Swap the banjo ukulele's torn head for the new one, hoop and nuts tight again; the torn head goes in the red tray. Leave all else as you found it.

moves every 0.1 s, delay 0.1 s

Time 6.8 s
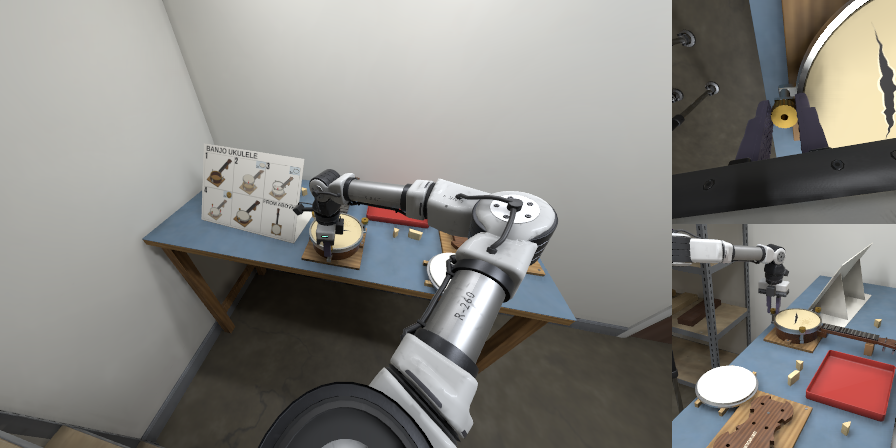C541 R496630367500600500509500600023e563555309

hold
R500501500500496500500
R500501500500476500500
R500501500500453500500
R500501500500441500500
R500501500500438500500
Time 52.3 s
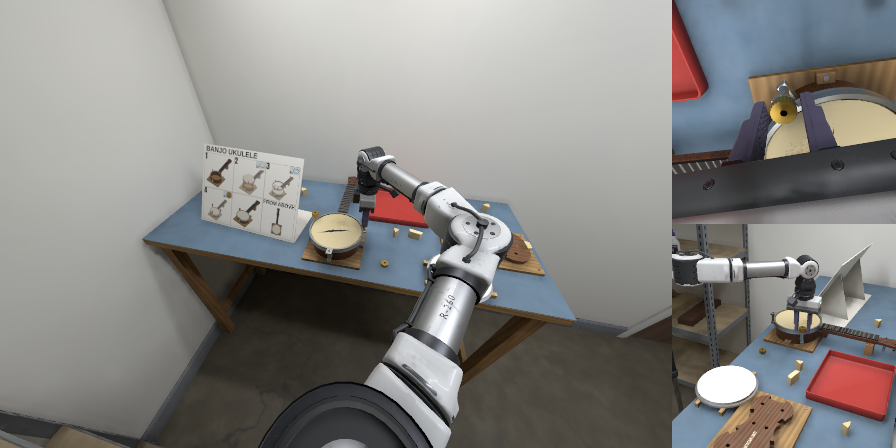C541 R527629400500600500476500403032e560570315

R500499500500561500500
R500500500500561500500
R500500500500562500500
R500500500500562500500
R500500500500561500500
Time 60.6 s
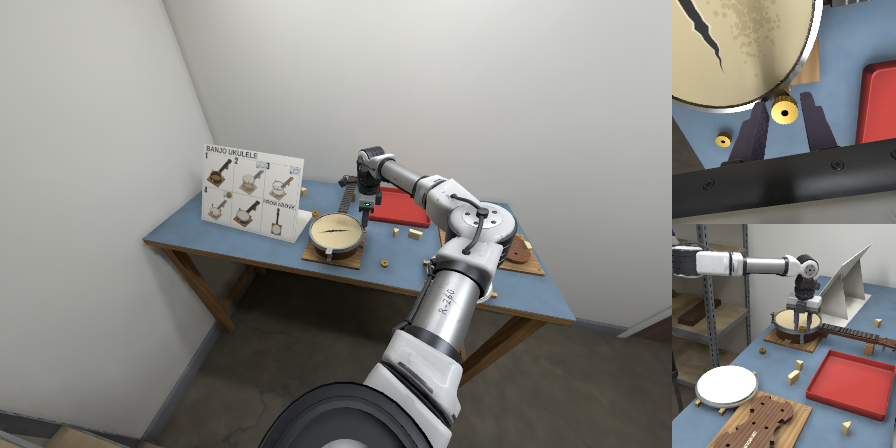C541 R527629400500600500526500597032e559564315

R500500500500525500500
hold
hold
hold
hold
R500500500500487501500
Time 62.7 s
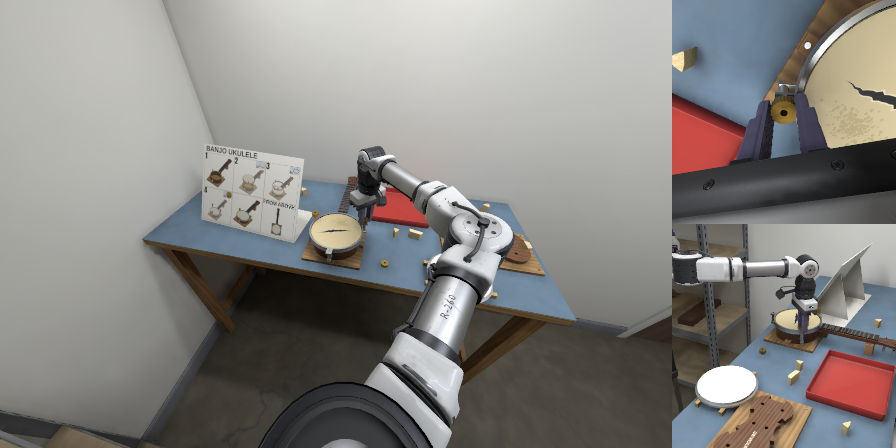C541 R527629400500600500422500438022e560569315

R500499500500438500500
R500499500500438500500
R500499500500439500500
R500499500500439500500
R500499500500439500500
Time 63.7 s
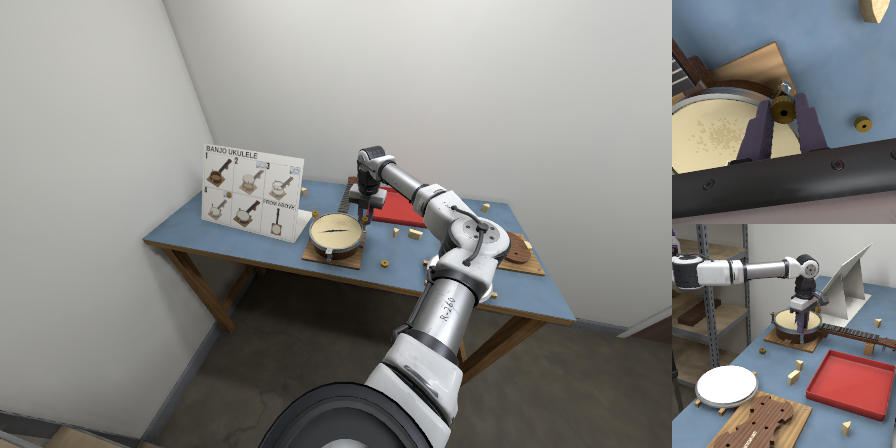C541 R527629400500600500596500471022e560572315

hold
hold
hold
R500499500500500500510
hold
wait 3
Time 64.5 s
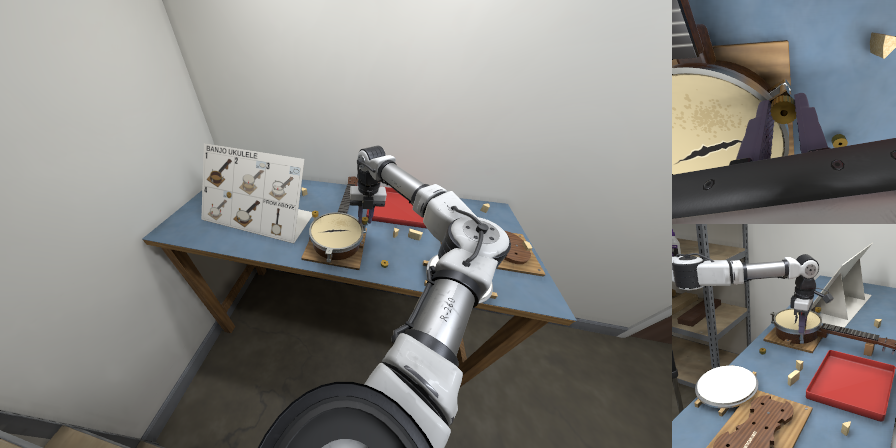C541 R527629400500600500600500493022e560572315

hold
R500501500500513500500
R500501500500536500500
R500500500500554500500
R500500500500561500500
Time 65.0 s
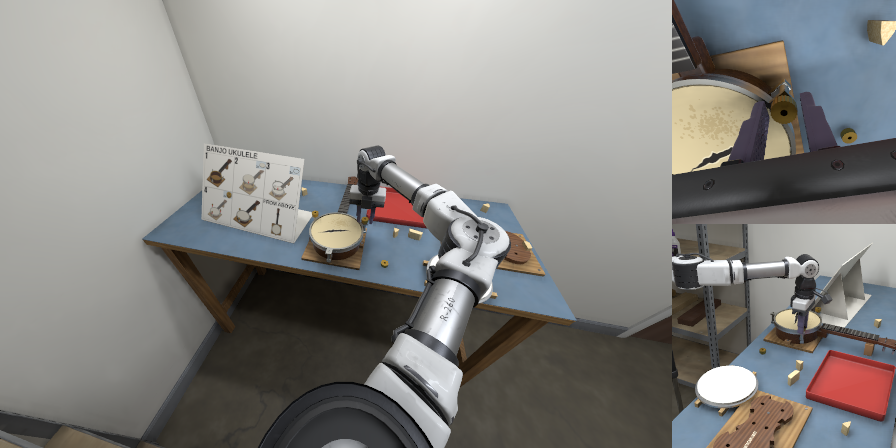C541 R527629400500600500596500471032e560572315

R499500500500561500500
R499500500500561500500
R500500500500561500500
R501500500500562500500
R501500500500562500500e501501499
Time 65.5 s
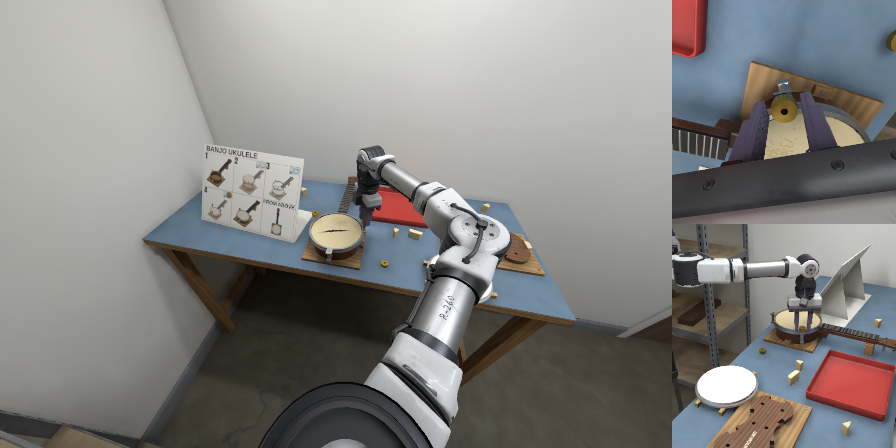C541 R527629400500600500520500402032e560570315

R500500500500561500500
R500500499500561500500
R500500500500561500500
R500500500500561500500
R500500500500561500500
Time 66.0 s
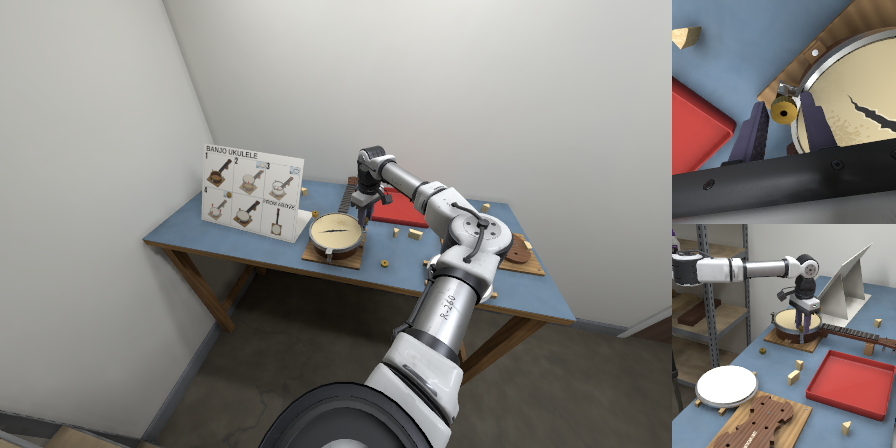C541 R527629400500600500422500437032e560570315

R500500500500562500500
R500500500500562500500
R500500500500561500500
R500500500500561500500
R500500500500561500500
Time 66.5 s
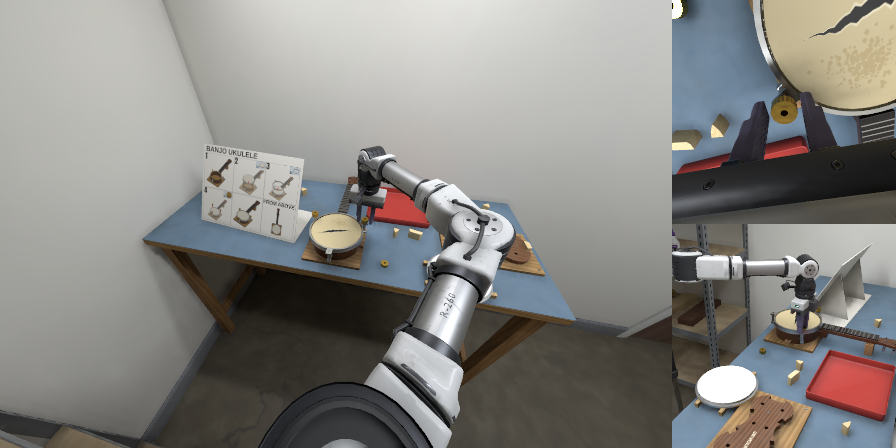C541 R527629400500600500408500540032e560567315

R500500500499561500500
R500500500499561500500
R500500500500562500500
R500500500500562500500
R500500499500561500500e499497501
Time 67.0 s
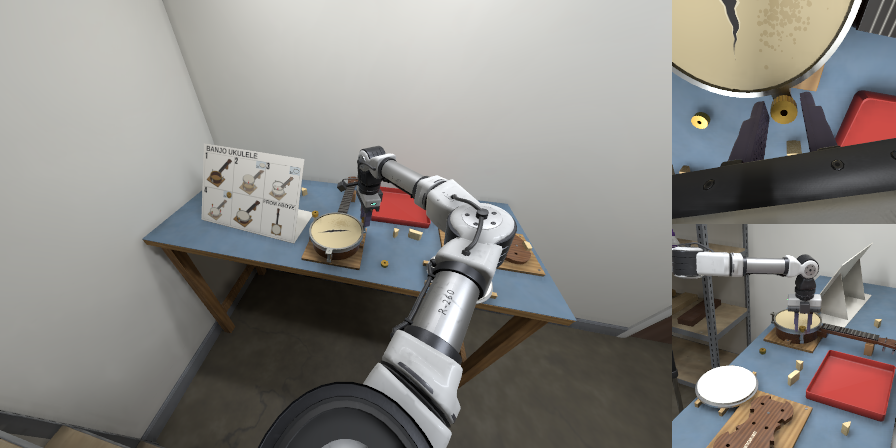C541 R527629400500600500493500600032e559564315

R500500500500548500468
R500500500500525500500
hold
hold
hold
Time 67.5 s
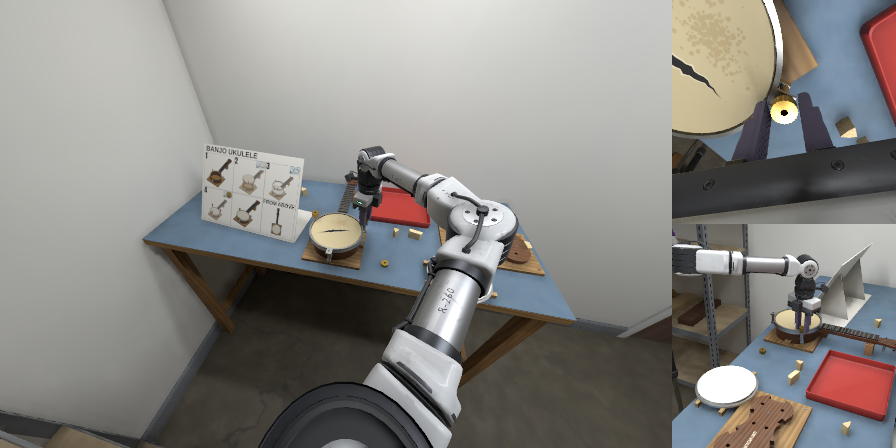C541 R527629400500600500556500583023e559563315

hold
R500499500500487500500
R500499500500464500500
R500499500500446500500
R500499500500440500500
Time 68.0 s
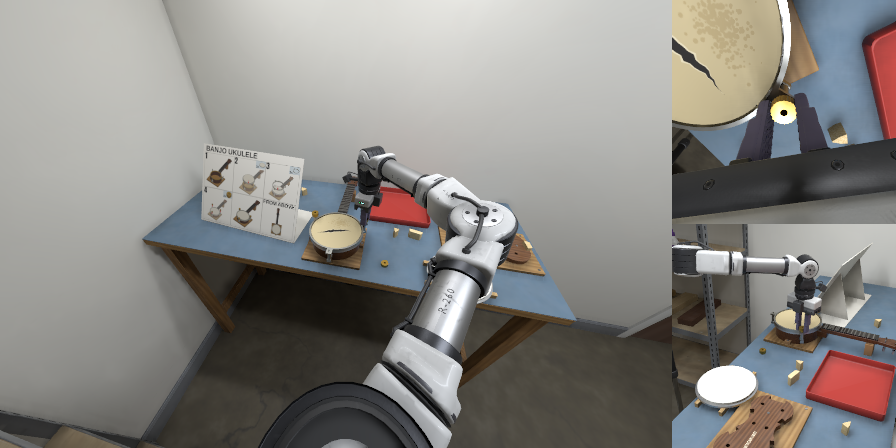C541 R527629400500600500536500593022e559564315

R500499500500439500500
R499499500500439500500
R499499500500438500500
R499499499500438500500
R500499499500439500500
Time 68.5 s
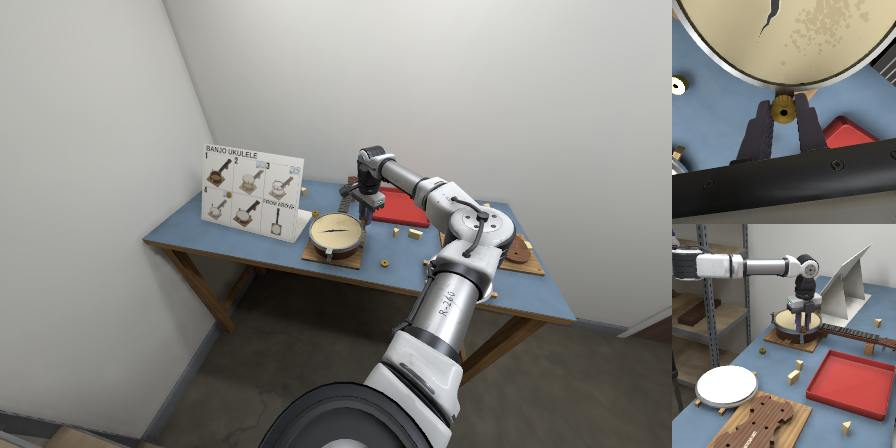C541 R527629400500600500435500576022e559566315

R500499499500439500500
R500498499500439500500
R500498499500438500500
R500498499500438500500
R500498499500439500500
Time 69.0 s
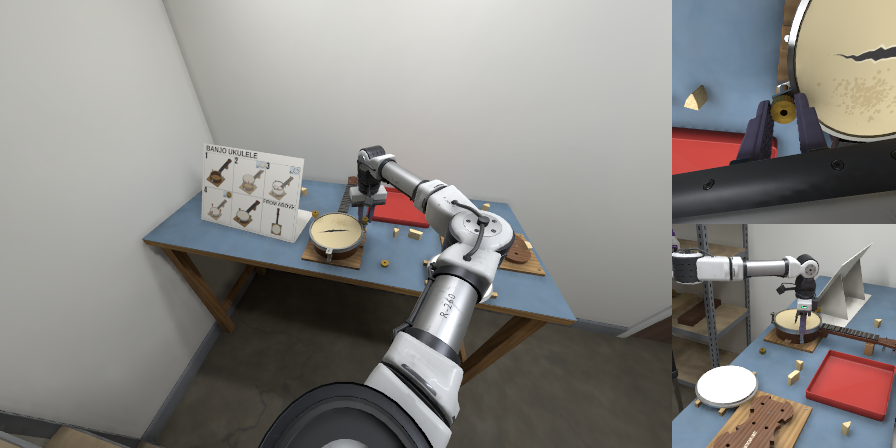C541 R527629400500600500403500477022e560569315

R500498499500439500500
R500498499500439500500
R500498500500438500500
R500498500500438500500
R500498500500439500500
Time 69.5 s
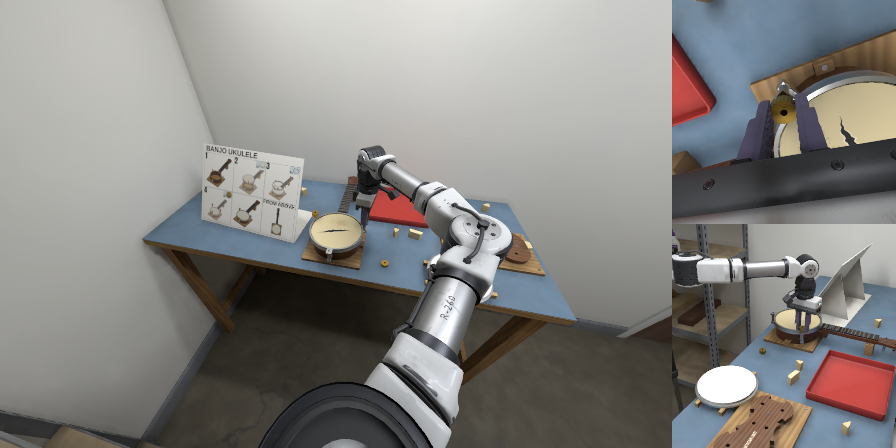C541 R527629399500600500475500403022e560570315

R500498500500439500500
R500498500500439500500
R500498500500438500500
R500499500500438500500
R500500500500439500500
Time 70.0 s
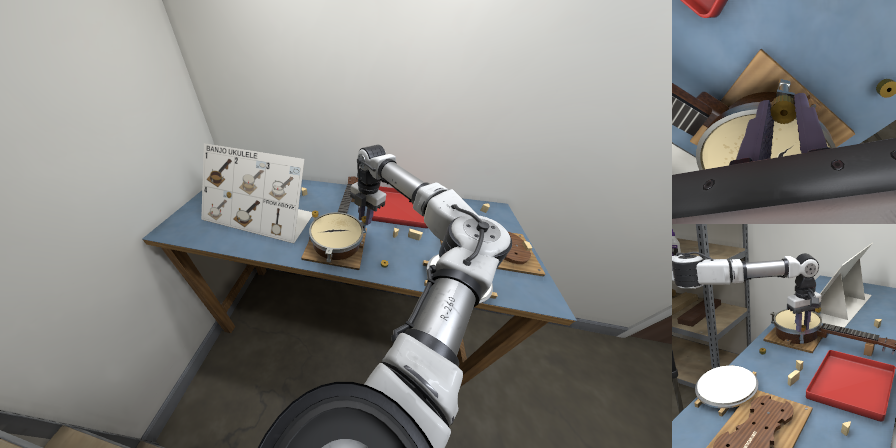C541 R527628400500600500575500433022e560571315

R500499500500452500500
R500498500500475500500
R500495500
R500491500
R500490499
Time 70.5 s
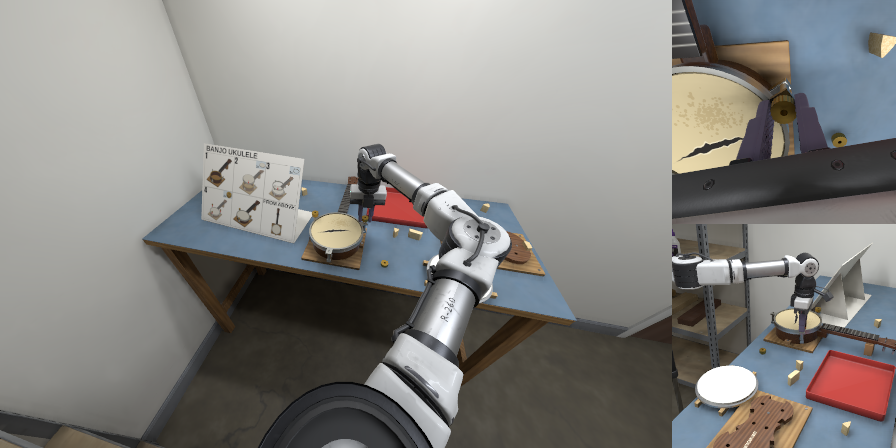C541 R527627400500600500600500493022e560572315

hold
R500498500
hold
hold
hold
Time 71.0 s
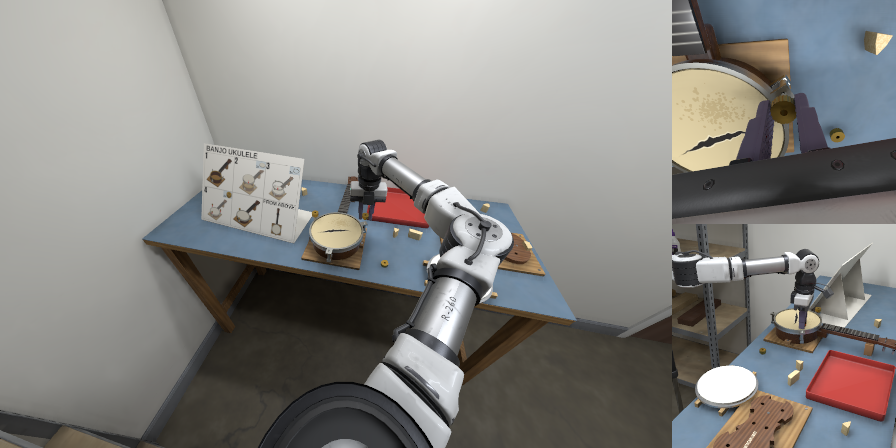C541 R527625400500600500600500493022e560570315

R504490497500513500500
R510482492500529500500
R521484482500543500500
R531493472500550500500
R537499467499555501500
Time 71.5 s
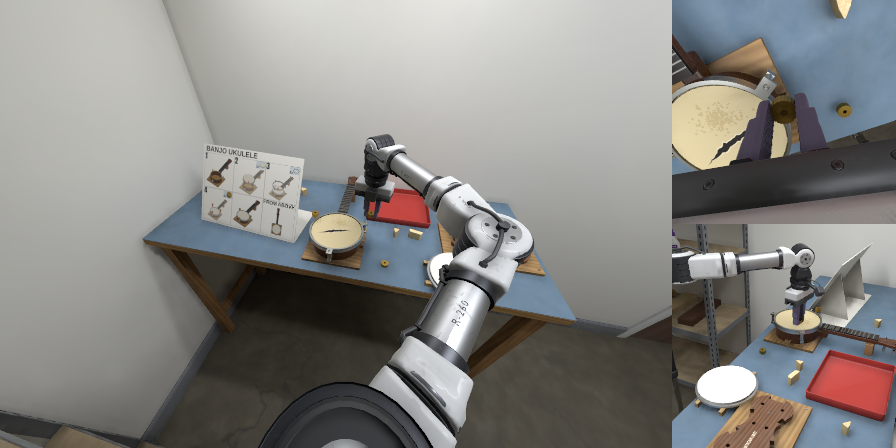C541 R533619395501600500587500450022e564567312

R539500466499557501500
R538503467499558500500
R537508467500558500500
R533518471500558500500e522506466
R528529476499557500500
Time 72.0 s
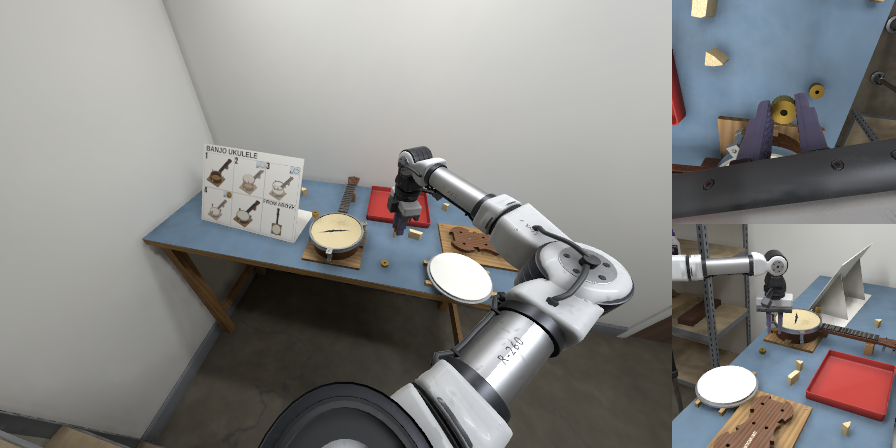C541 R553621377500600501504501400022e578565293

R518540484499557500500
R510546491500556500500
R504544496500550500500
R501537499500543500500
R500526500500532500500
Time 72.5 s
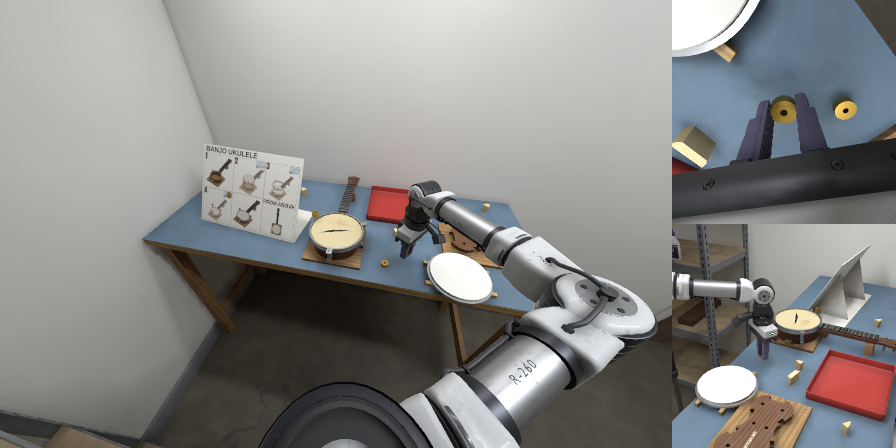C541 R559642371500600500421500439022e584572285

R500518500500521500512
R500509500500511500500
hold
hold
hold
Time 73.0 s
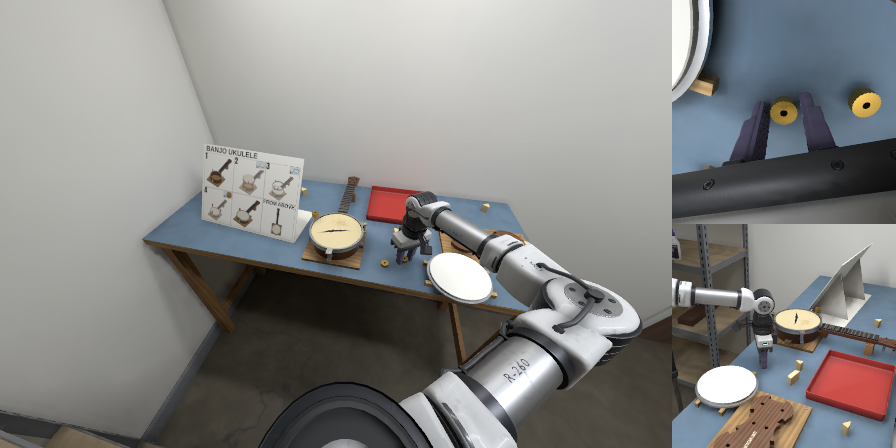C541 R559648372500600500407500463034e584576286

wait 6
R500501500
hold
hold
hold
R500487500499508499500
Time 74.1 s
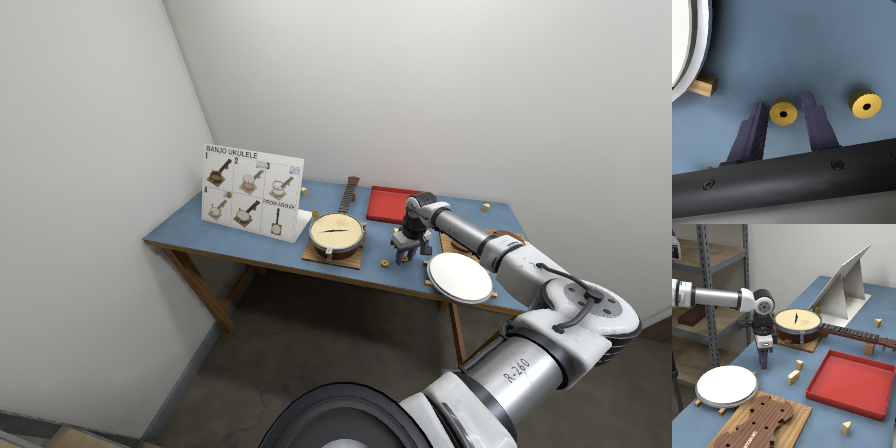C541 R559649371500600500407500463034e584576286

R500474500497517499500
R500460500495526499500
R497453501494532499506
R487449507495538500500
R475452513495541500500
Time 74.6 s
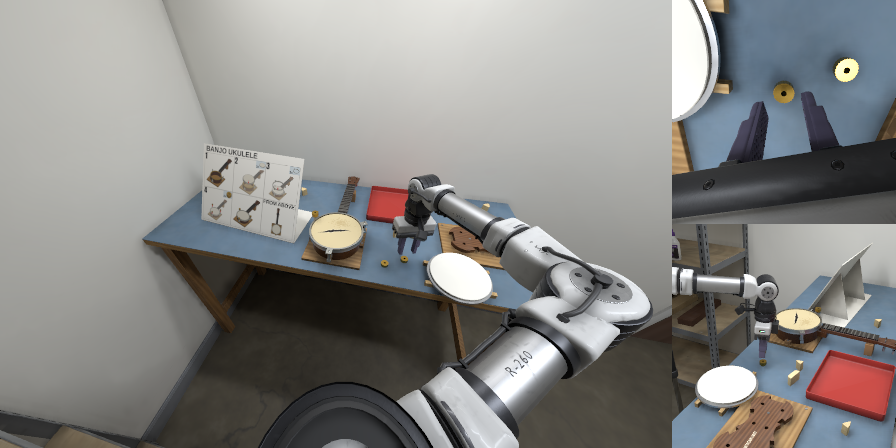C541 R559634371500600494400500495034e582567288

R460467519495542501500
R450482524495543502500
R445494527495543503500
R444498528496543503500e475505532
R443500528497543504500e476505528
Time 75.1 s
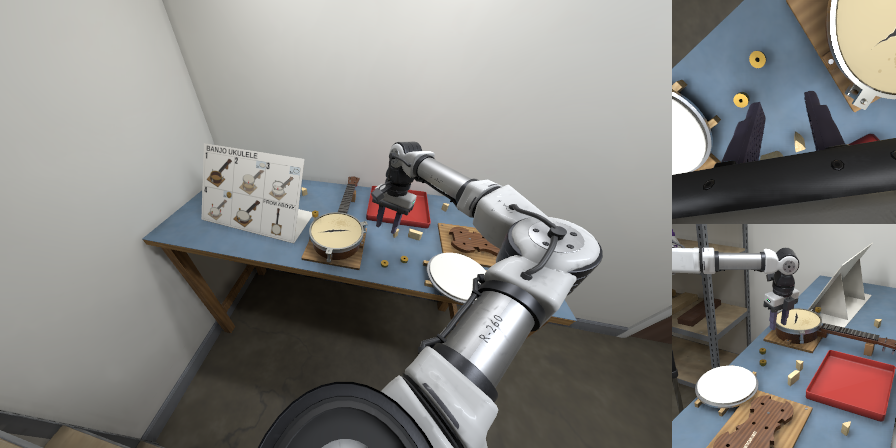C541 R538619382490599489424500565040e571560302

R443501528498543504500
R443500528498543504500
R444500528499543505500
R445501529500543504500
R446501528501541503500
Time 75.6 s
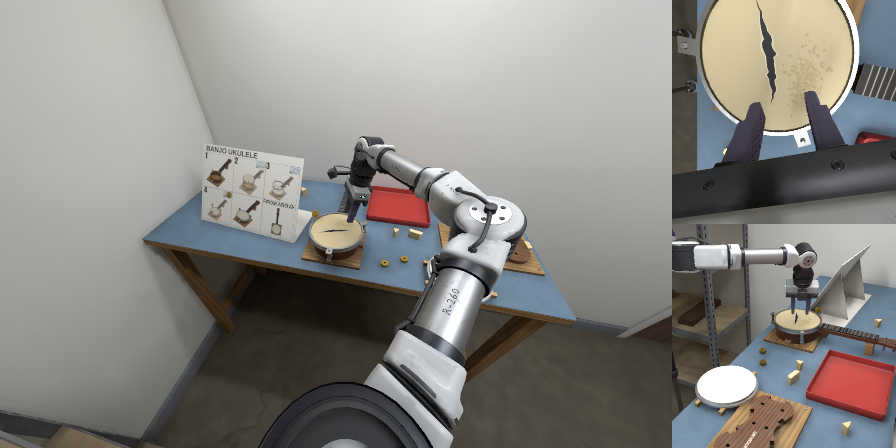C541 R509619396477597497490500599040e558560315

R451500525501537502500
R458500521501533501500
R468500517501526500500
R477500513500519500500
R488500507500511500500
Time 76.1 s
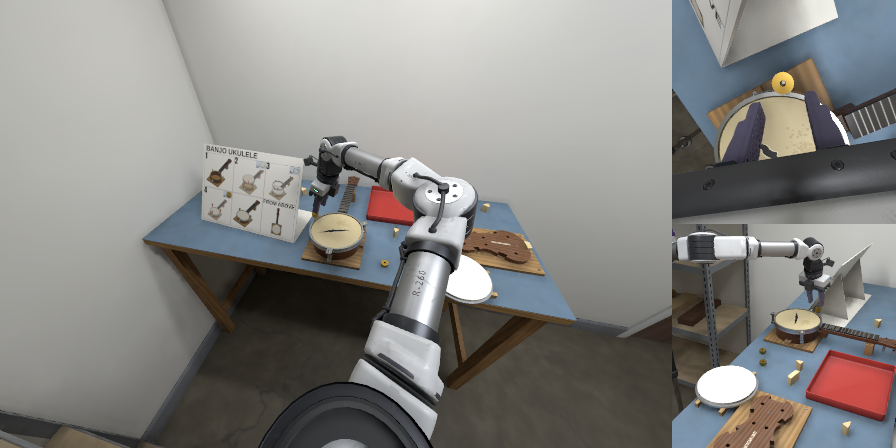C541 R485620408478597513550500587040e544557323

hold
R500500500
hold
R500502500500499500494
R500512500
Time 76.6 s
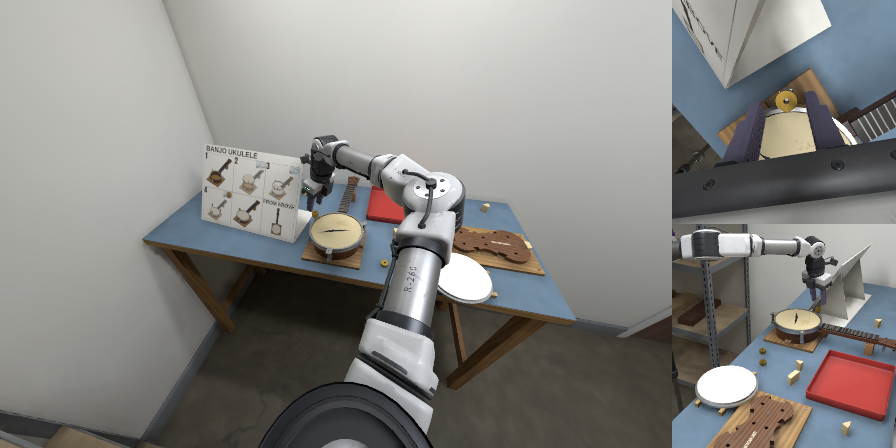C541 R482620410479597515558500582040e541556324

R501523500
R500525500
R500519500500500500466
R500510500
hold
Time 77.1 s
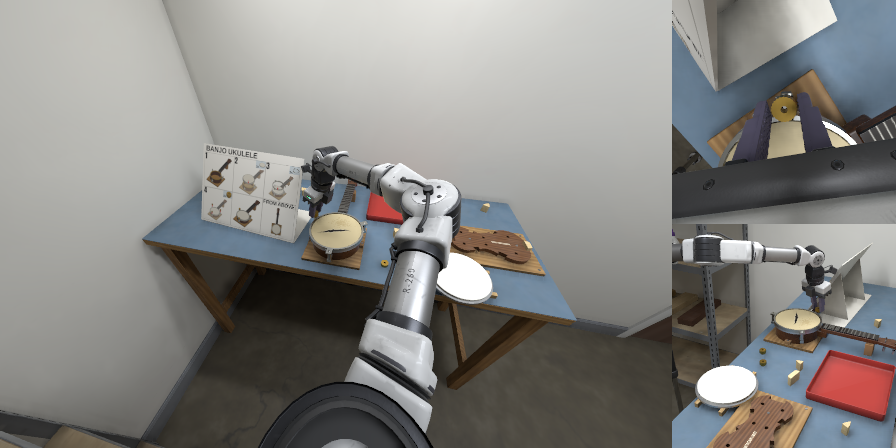C541 R482628410479597515557500582024e542560325

hold
R500505499500496500500
R500504499500476500500
R500504499500454499500
R500504499500442499500
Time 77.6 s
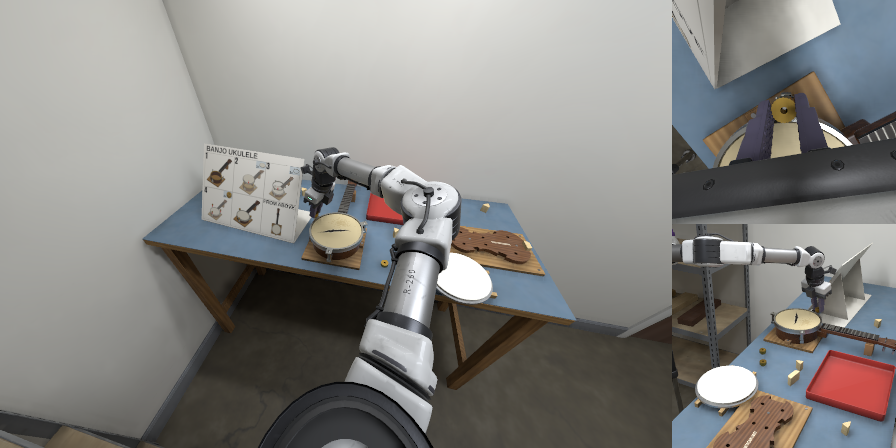C541 R482628410477596513547499588022e542562325

R500504499500439499500
R500503500500438499500
R500503500500442500510
R500503500501463500500
R500503500501485500500
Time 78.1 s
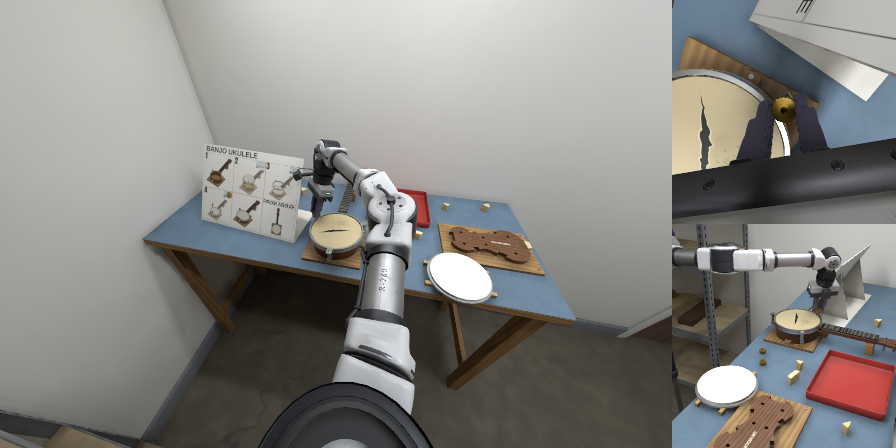C541 R482628409478597486447501585022e526571333

hold
R500503501
hold
R500499500500504500500
R500500500500524500500
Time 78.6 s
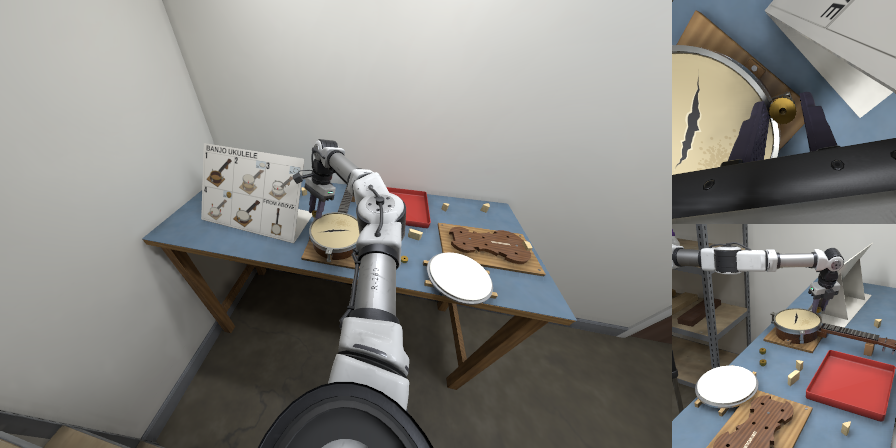C541 R482629409480597484437500577032e523572333

R500500501500546500500
R500499501500558500500
R500499500500561501500
R500501500500561501500
R501501500500557501468
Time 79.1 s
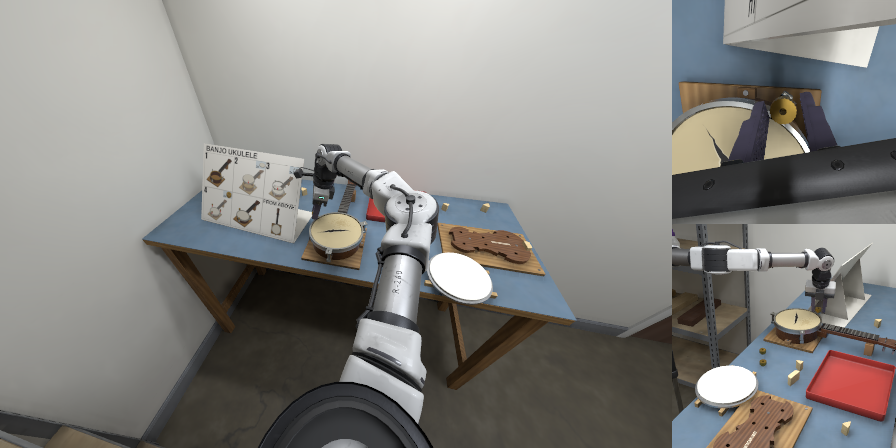C541 R482629410475597502507499600032e538567328

R500500500499537501500
R500500500499515501500
hold
hold
hold
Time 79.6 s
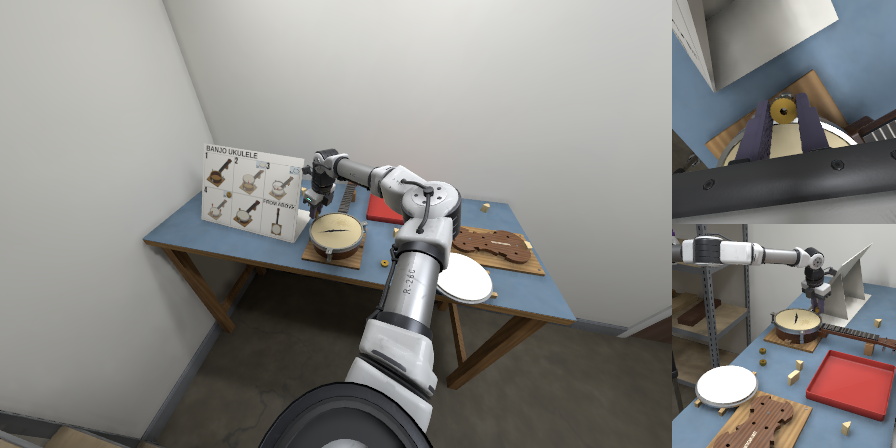C541 R482629410478596515558500582023e542561325

R500500500500496500500
R500500500500476499500
R499499499500454499500
R499499499501442500500
R499499499501439500500
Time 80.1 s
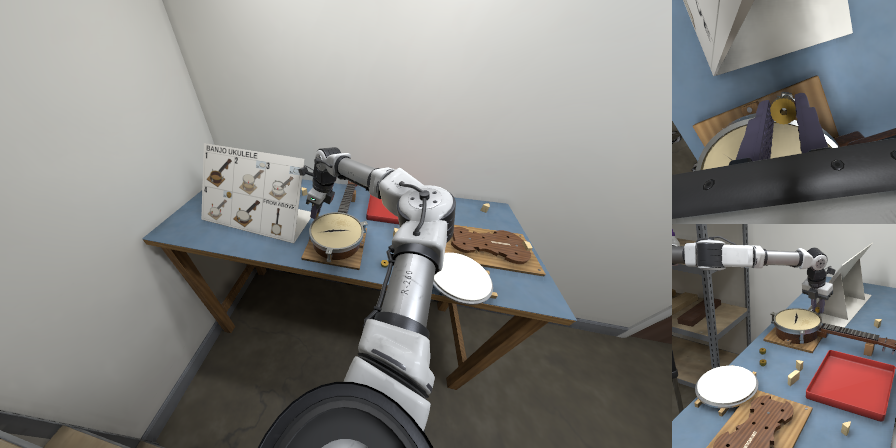C541 R482629410476597507528500596023e540564326

R500499500501439500500
R500499500501443500510
R500499500501463500500
hold
hold
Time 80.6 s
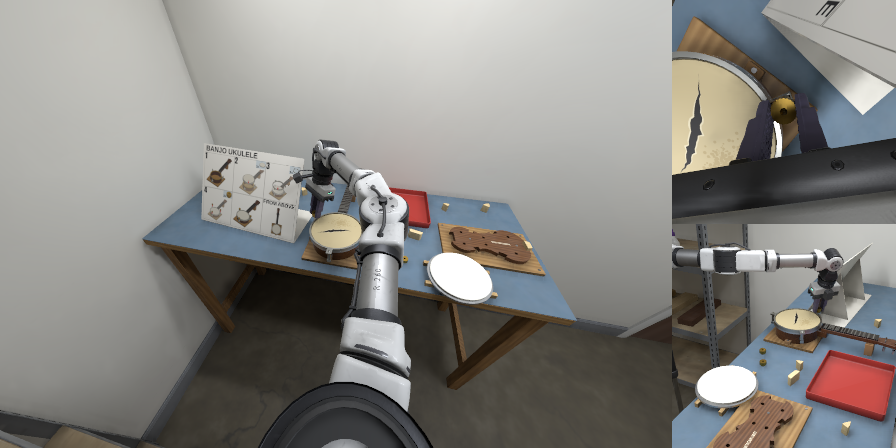C541 R483629409480597484438500578023e524572333

hold
R500499501500500500500
R500500501500504500500
R500500500500524500500
R500500500500546500500
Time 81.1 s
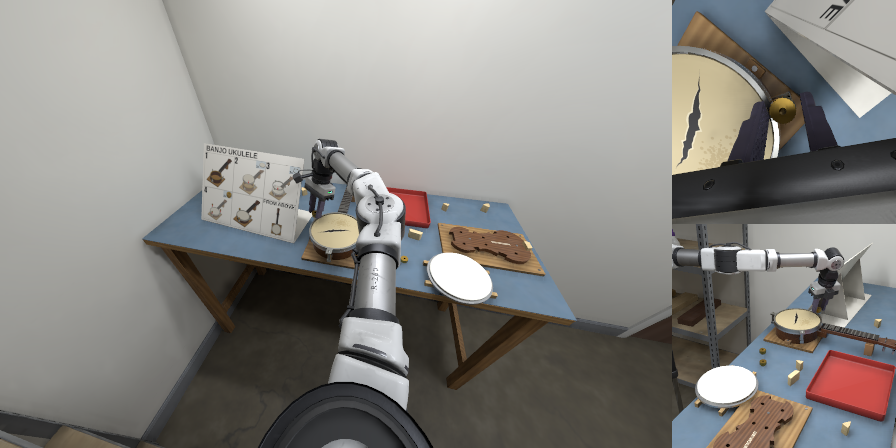C541 R482629409480597484438500578033e524572333

R500500500500558500500
R500500501500561501500
R500501501500561501500
R501500500499557501467
R501500500499537501500
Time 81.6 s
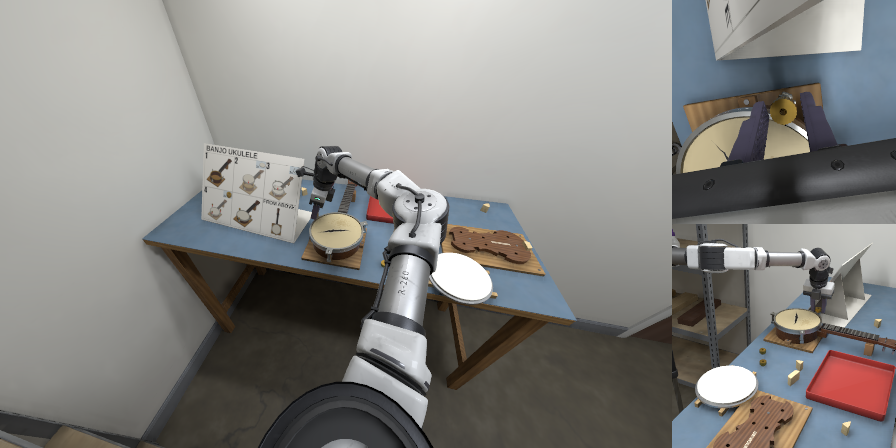C541 R482629410476597508528499596033e540565327

R500500500500515500500
R500501500500503500500
hold
hold
hold
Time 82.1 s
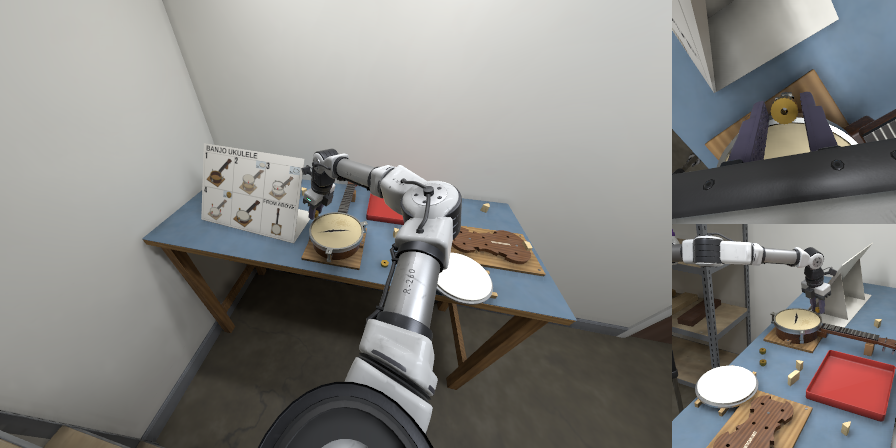C541 R482629410479597515558500582033e542560325

hold
hold
hold
R500500500500496500500
R499500500500476500500
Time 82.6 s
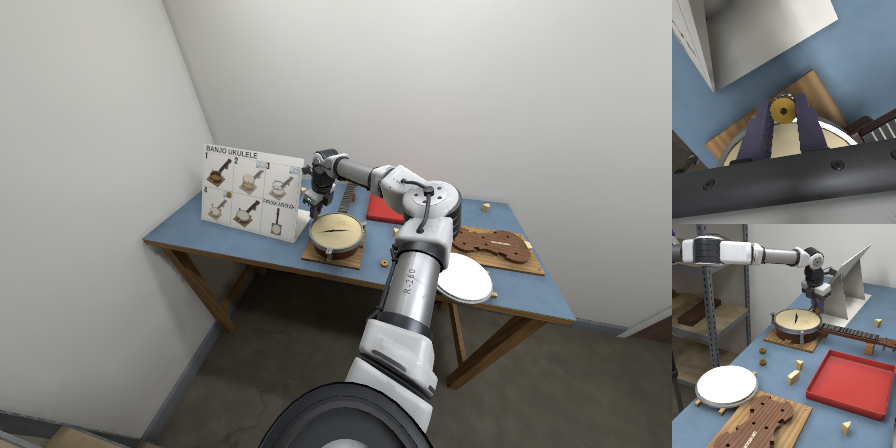C541 R482629410479596515558500582022e542560325

R499499500500454500500
R499499499500442500500
R499499500500439500500
R499499500501439500500
R500499500501443500510
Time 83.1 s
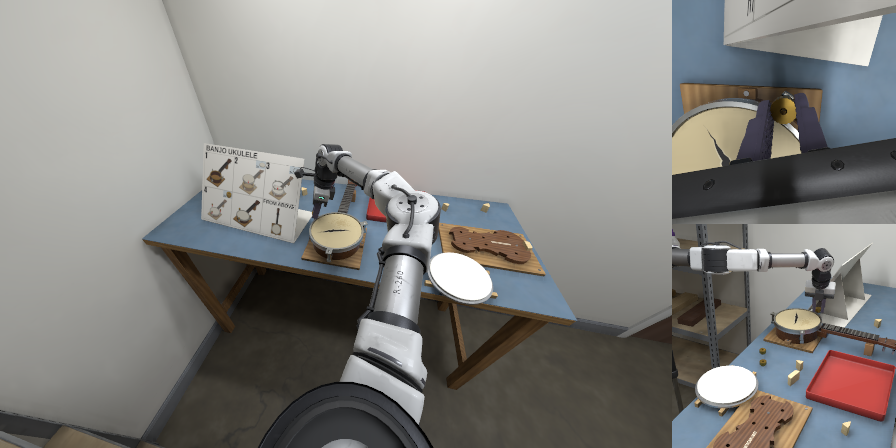C541 R482629410475597496486500599022e535569329

R500499500501463500500
R499499500501485500500
hold
hold
hold
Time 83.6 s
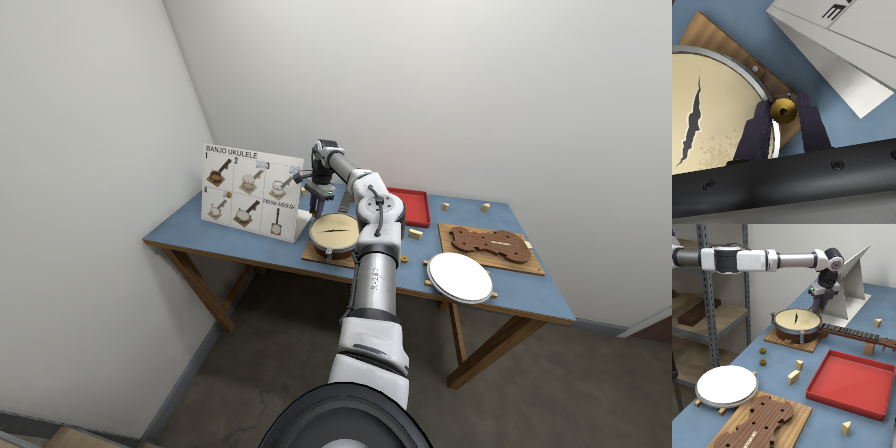C541 R482629409480597483436500577032e523572333

R501500501500504500500
R501500501500524500500
R500500501500546500500
R500500500500559500500
R500500500500561501500
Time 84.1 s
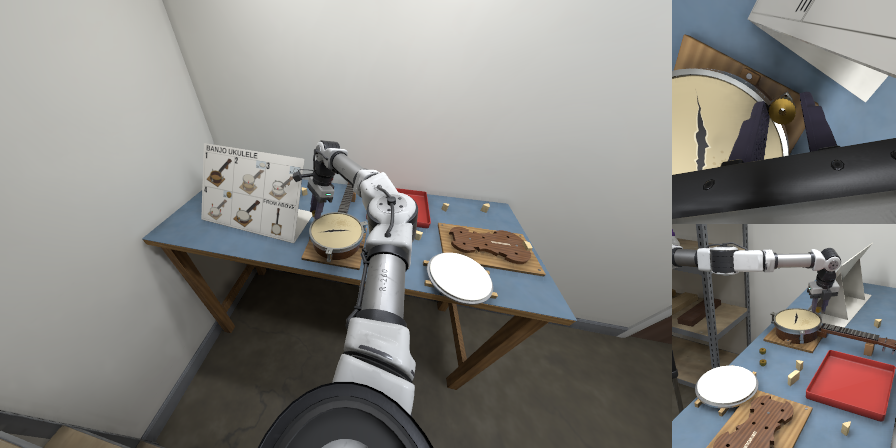C541 R482629410476597491464500593032e530570331

R500500501500561501500
R500500501499557501468
R501500500499537501500
R500500500500515500500
R501500500
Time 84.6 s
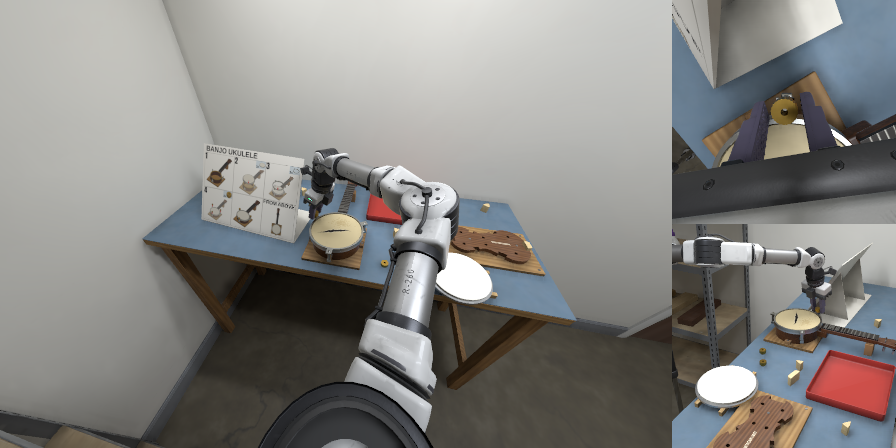C541 R482629410478597515555500583032e542561325

hold
hold
R500500500500496500500
R499500500500476500500
R499500499500454500500
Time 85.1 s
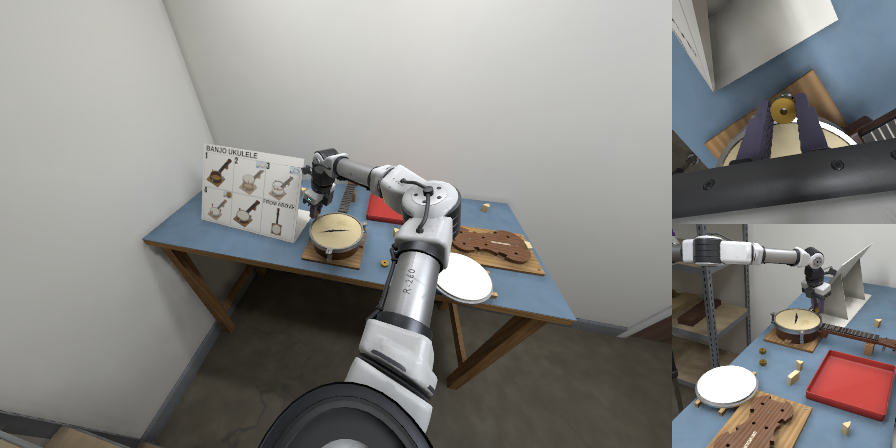C541 R482629410479597515556499583023e542560325

R499499499500442500500
R499499499500439500500
R499499500500439500500
R500499500500443500500
R500499500501463500500
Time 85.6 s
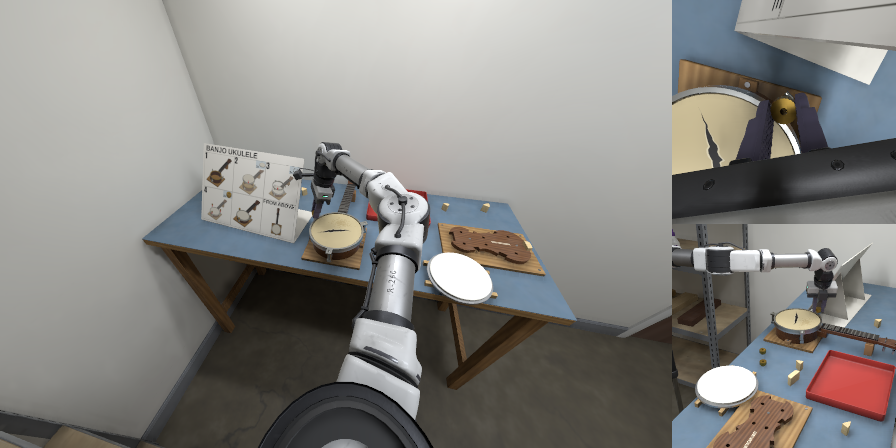C541 R482629409476597491465500594023e531570331

R500499500501485500500
hold
hold
R499499501500500500510
hold
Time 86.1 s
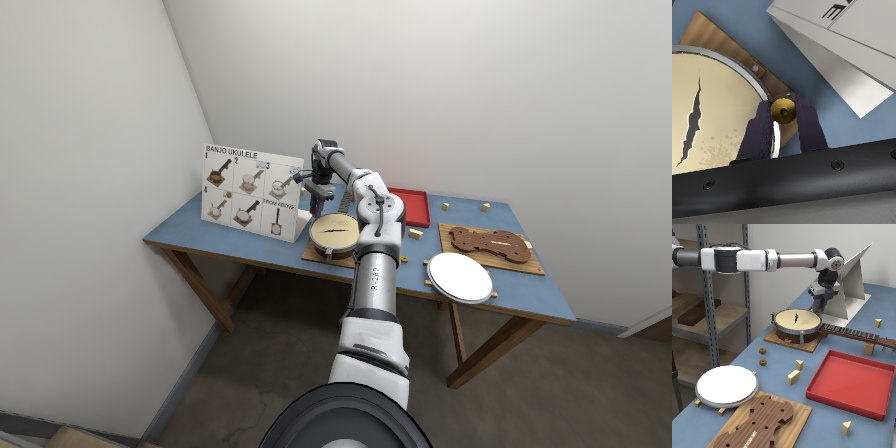C541 R482629409480597483436500577023e523572333

hold
hold
hold
R500500500
R500500500500504500500
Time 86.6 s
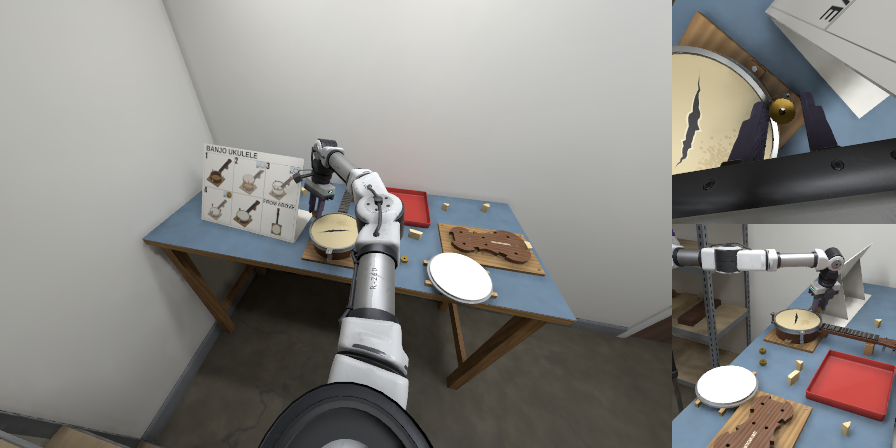C541 R482629409480597483436500577033e523572333

R500500500500524500500
R500500500500546500500
R501500500500559500500
R500500500500561501500
R500501501500561501500
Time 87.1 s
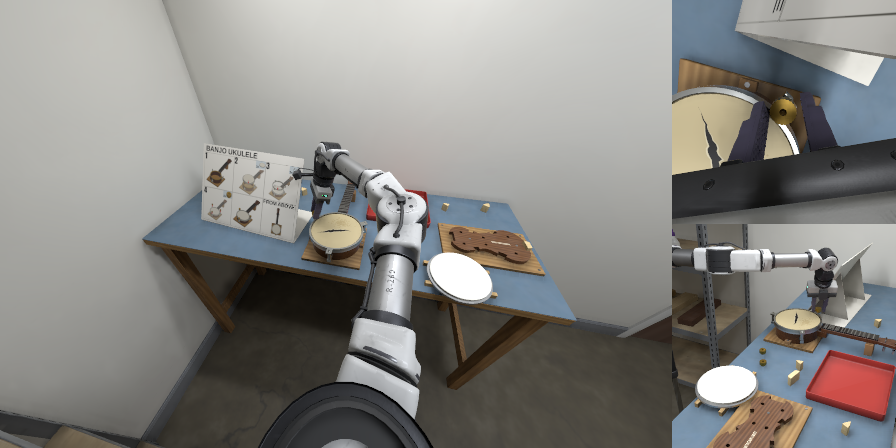C541 R482629410475597496485500599033e534569330

R501501501500557501467
R501500500500537500500
R500499500499515500500
R500500500499503500500
hold
